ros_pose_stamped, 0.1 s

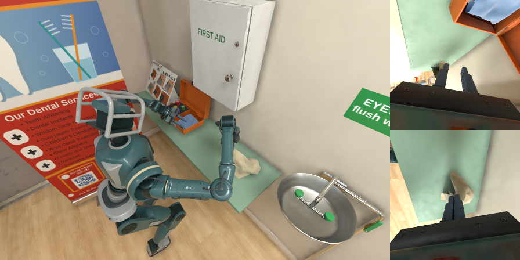R 524 -259 186, 26 -1 -96, 93 25 25, 2. L 440 105 146, 56 -57 -60, 82 35 45, 30. Base. Camera -4 -684 935, 41 60 -69, 81 -59 -4
right_pose: {position: {x: 0.5241, y: -0.2592, z: 0.1863}, orientation: {x: 0.607, y: 0.783, z: 0.078, w: 0.107}}
right_gripper: {position: 0.0018}
left_pose: {position: {x: 0.4403, y: 0.1052, z: 0.1464}, orientation: {x: 0.569, y: 0.689, z: -0.045, w: 0.447}}
left_gripper: {position: 0.0296}
base: {forward: 0.0000, left: 0.0000, turn_left: 0.000}

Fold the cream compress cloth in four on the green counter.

right_pose: {position: {x: 0.5152, y: -0.2459, z: 0.2062}, orientation: {x: 0.620, y: 0.770, z: 0.093, w: 0.118}}
right_gripper: {position: 0.0000}
left_pose: {position: {x: 0.4432, y: 0.0918, z: 0.1471}, orientation: {x: 0.559, y: 0.689, z: -0.091, w: 0.452}}
base: {forward: -0.0001, left: 0.0001, turn_left: 0.001}
